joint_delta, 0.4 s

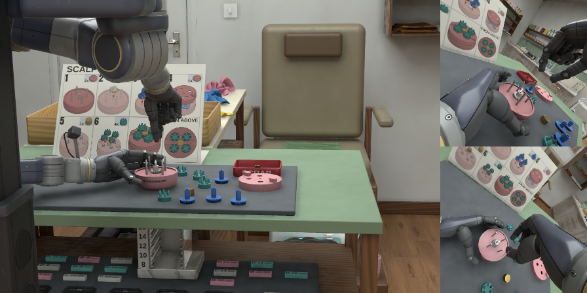R joints -59 96 102 107 -58 -53 -61, 525 -161 144, 3 0 -100, 100 -3 3, 8, tips 15 30 124, 16 63 125, 6 44 73, -10 40 66, -21 39 59. L joints 8 27 -45 59 116 -30 -29, 539 -137 52, -12 -96 -25, -97 17 -18, 96, tips 15 21 118, 21 -115 119, 4 -115 120, -12 -116 116, -28 -111 97. Torso joints 620. Base. Camera -1136 -505 485, 97 12 -22, 12 -99 -1

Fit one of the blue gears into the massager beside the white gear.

R496446510630597432432496t500502499i500498499m500500500r500500499l500500500 L503501496504495502508500t500500500i500500500m500500500r500500500l500499499 T498 B500500500
